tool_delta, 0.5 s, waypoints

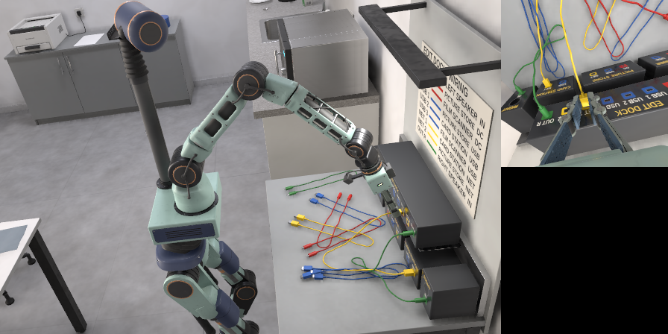R 321 973 1130, 38 92 2, -4 -1 100, 17. Base. Camera 1160, -8 55 83, 99 13 0

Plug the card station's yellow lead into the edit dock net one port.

R487500507500500500484 B500500500
